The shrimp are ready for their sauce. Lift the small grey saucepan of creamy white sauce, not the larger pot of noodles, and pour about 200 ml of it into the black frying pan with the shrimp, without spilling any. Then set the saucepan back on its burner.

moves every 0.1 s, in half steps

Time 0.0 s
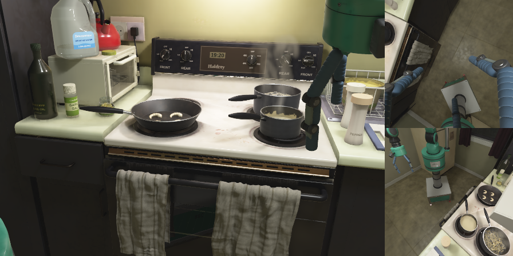C522 R557547363513596524584502445128e445402329

R500500500500500500460
R499500506501500498460
R497500517501500498460
R492502540505498496500
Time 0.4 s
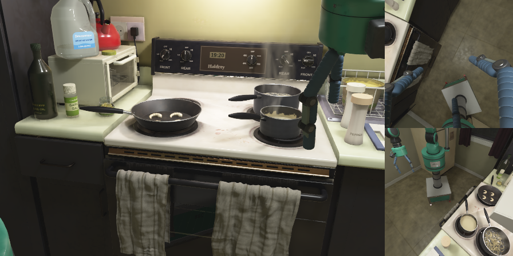C522 R557547366514596525584501445127e444402329

R489504564509498494500
R485508582512498491460
R483510597513496489476
R482510603513496489500
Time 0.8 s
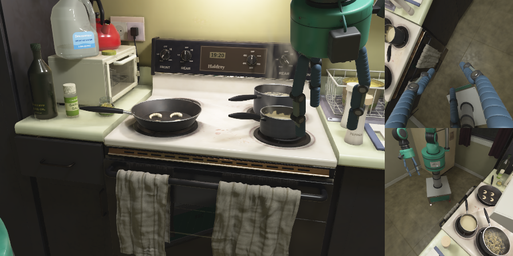C522 R554549385520592532585500448077e442402332

R482508606513496489500
R482510603513498489500
R482512603513498489500
R482510606512498488500
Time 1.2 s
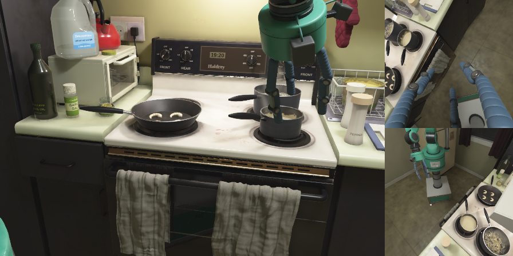C522 R550552408527588540586497449077e442403337

R482510606511498490500
R482512606510500492500
R483514605510500492500
R483512605509500489500
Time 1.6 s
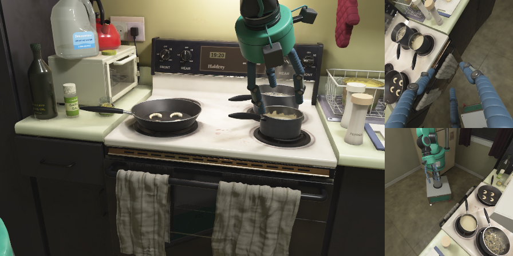C522 R546555431533583545586494449077e443406344

R483512605507502488500
R483512605506502490500
R484514603505502491500
R486514604505504491500
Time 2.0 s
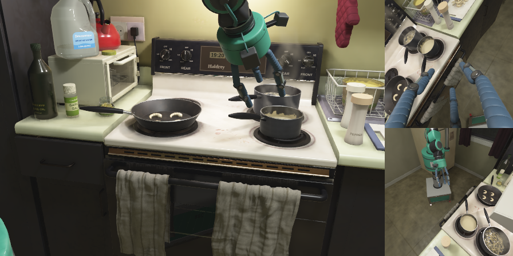C522 R543558453540579547584489447077e446410355

R485514606506506490500
R487516607503508490500
R486518604503508490500
R489520615502510489500
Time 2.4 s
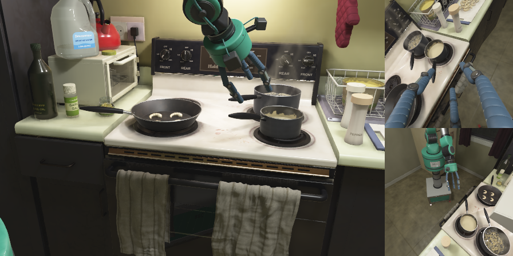C522 R540562476548575545580485441077e449413371

R486522611501512491500e509530590
R489522606501514491500e503542588
R492528603498516492500
R496530598498520492500
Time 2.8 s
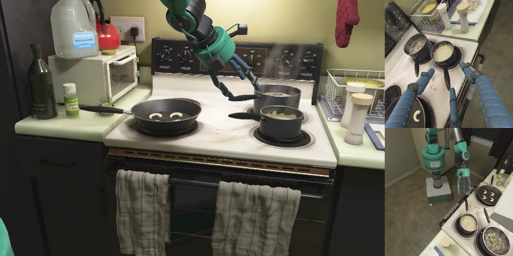C522 R538568498557573538571479433077e451421391

R501536594497526493500
R502540578497526498500
R504538554496524500500
R509530527496520500500
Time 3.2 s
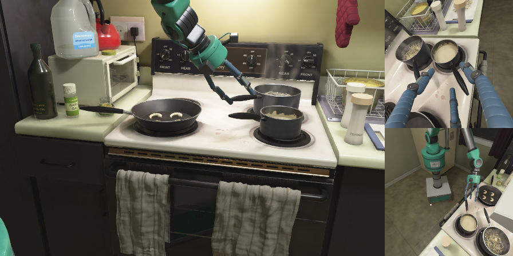C522 R539576513564573523556475421077e451433410

R508522514497512501500
R507514504500508500500
R505504499500504500500
R500504500
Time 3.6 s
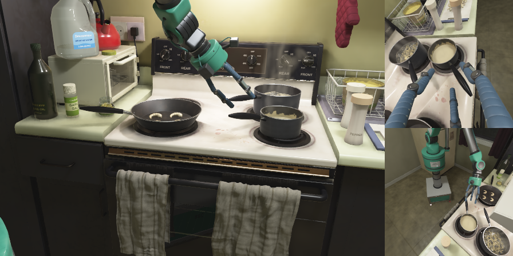C522 R540579514565574519552474419077e452438415

hold
hold
R502500501
R505508499
R510518499
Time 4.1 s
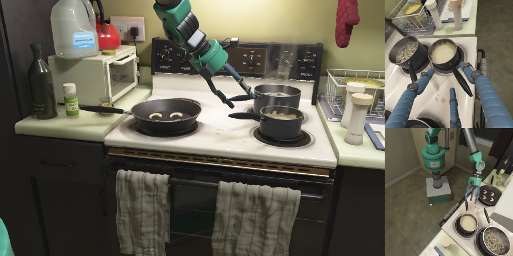C522 R540580514565574519552475419077e453438415

R517532499
R524540498
R527548498
R526550499
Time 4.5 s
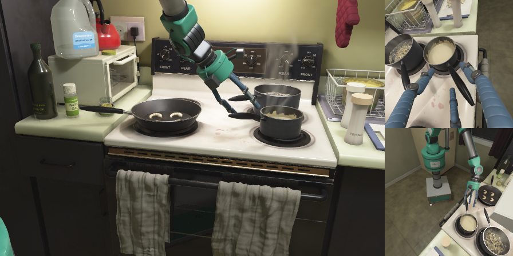C522 R545589514565574518552474419077e457444418

R523546500
R522542499
R519532500
R514524499500500500460
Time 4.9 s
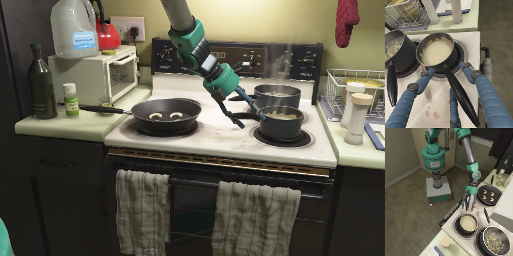C522 R550598514565574519552475419077e461451422

R507516500500500500460
R503508499501500498460
hold
R500500500500500500460
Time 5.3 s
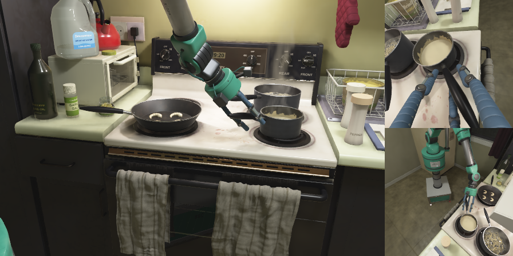C522 R551601514565573519552474418044e462453423

R500496500500500500460
R500498500500500500490
R500498500500500500490
R500498500500500500490
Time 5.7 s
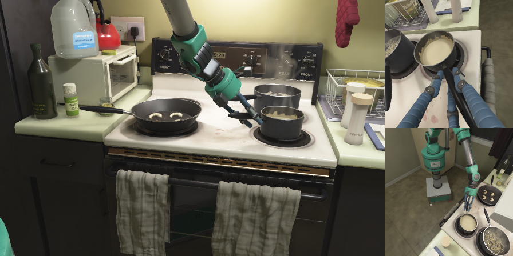C522 R551601514565573519552475418030e462453422

hold
hold
hold
hold
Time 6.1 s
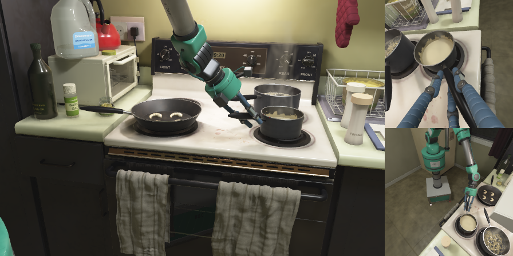C522 R551601514565573519552475418030e462453422

R500496500
hold
hold
hold
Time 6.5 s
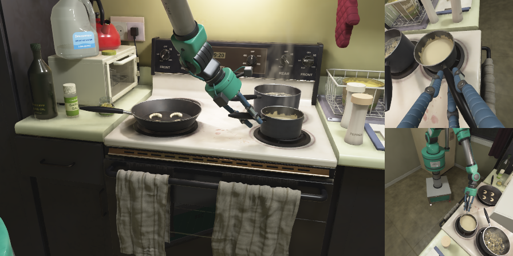C522 R551600514565573519552475418030e462453422

R500486500
R500474500
R500456500
R500442500502500497500
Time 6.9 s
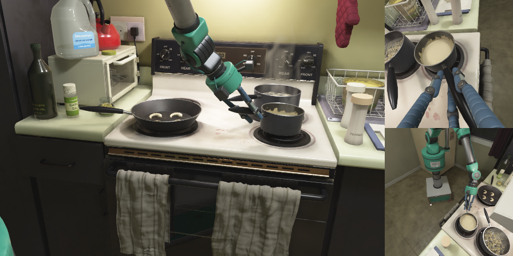C522 R551595514564575518553475419030e461450421

R499428502
R499430502
R499446502
R500466500
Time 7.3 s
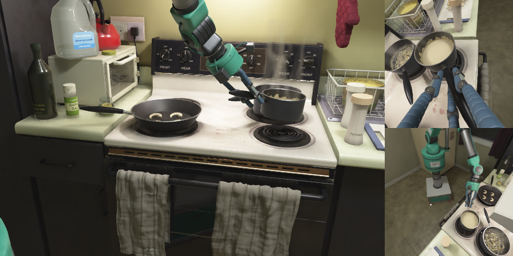C522 R551582514564575518553475419030e459442416

R502482501
hold
R500494500503500495500
hold
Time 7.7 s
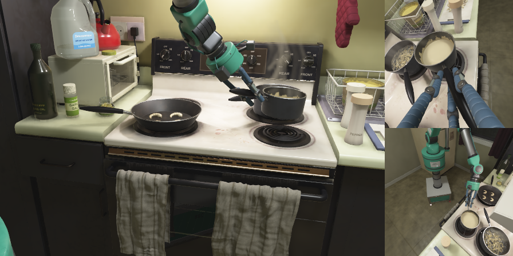C522 R551582514564574519553475419030e459442415

R500494500503500495500
hold
hold
R489496491501498494500
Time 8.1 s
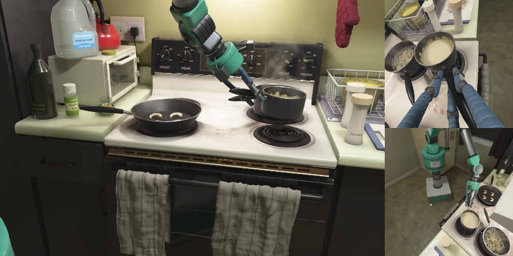C522 R551581514564574519553475419030e459441415

R475496480
R454494465503496495500
R439494454502492497500
R423496446500490496500
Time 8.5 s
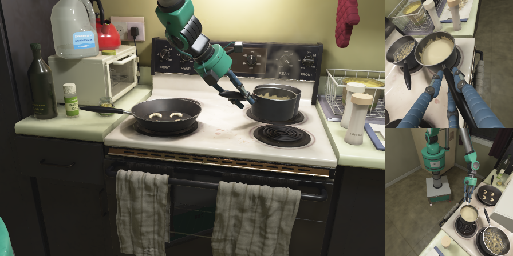C522 R540581505564573523557475421030e454436410

R410496448500490496500
R405494456497488493500
R404490465494488491500
R403488479488488488500
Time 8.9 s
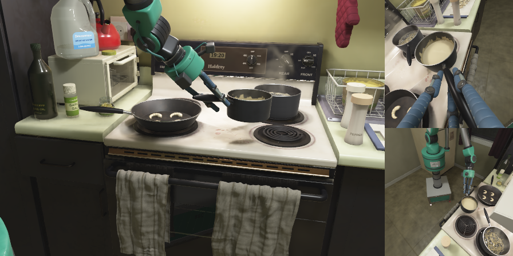C522 R519580496565571527562470428030e443428404

R403488490485488486500
R405486506484486483500
R405486517482486480500
R406486532480486479500
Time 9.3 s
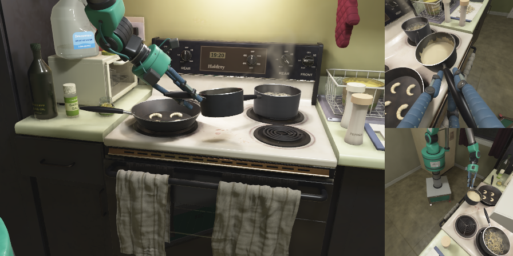C522 R498578498571567523564453440030e430426405

R406488543481486477500
R415490551483488478500
R418492558485488479500
R431494556488488481500
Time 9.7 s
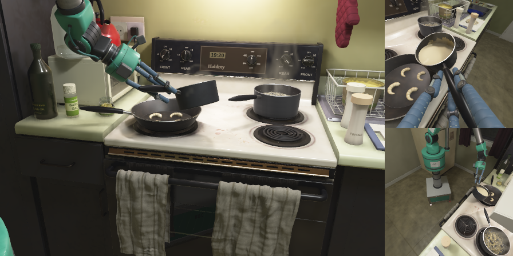C522 R479577509578559520561436454030e417431414

R445496548490490482500
R460498539490494485500
R472498527492496486500
R486498515495496485500
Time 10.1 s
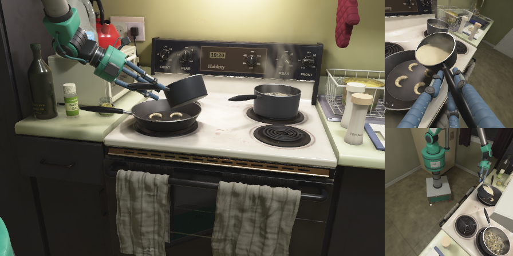C522 R471577517583553518556426462030e410438422

R491496506495498485500
R495496504492500486500
R495494504492500486500
R495494504493498484500
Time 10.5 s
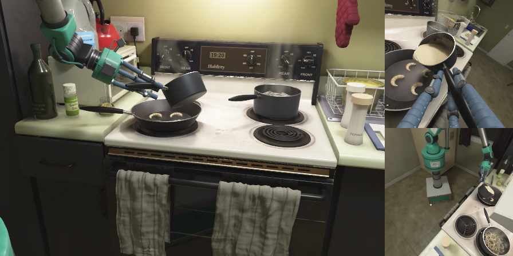C522 R470577518587547515549419469030e408442426

R495496504493498484500
R495496504493500484500
R496496502492500486500
R496496502492500486500
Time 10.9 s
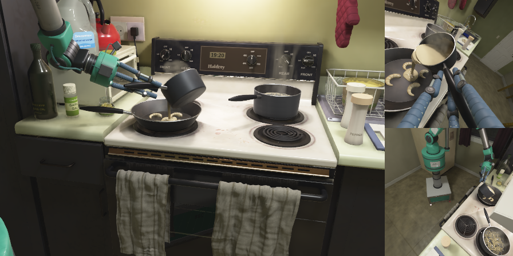C522 R469576519591540512541412475030e406447430

R496496502495500485500
R493500503495498485500
R493498503494498487500
R496498502496500491500
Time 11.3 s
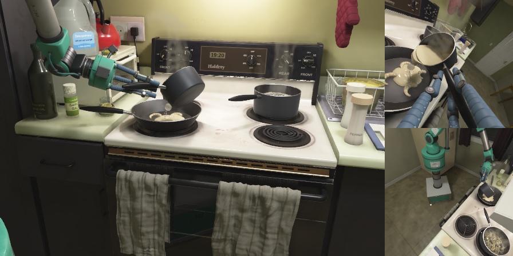C522 R468576519594533510534408481030e403451433

R499498502497500493500
hold
hold
R500498500504500498500
